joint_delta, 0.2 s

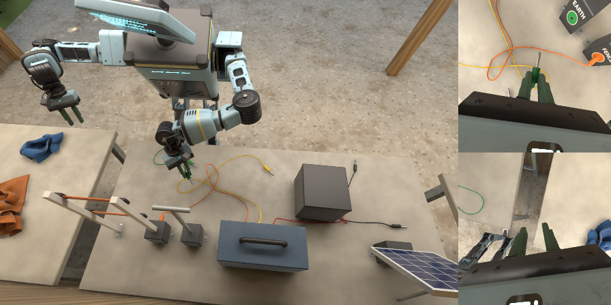R joints 64 92 -18 130 99 -86 16, 386 -383 230, 32 14 -94, 42 -91 0, 31. L joints 124 20 -103 99 75 -90 117, 545 105 123, 33 25 -91, 62 -78 1, 13. Torso joints 424. Base. Camera 936 340 997, -50 -7 -86, -9 100 -2

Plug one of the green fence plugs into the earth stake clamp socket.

R502498502500500497501500 L517532499484494546376487 B500500500
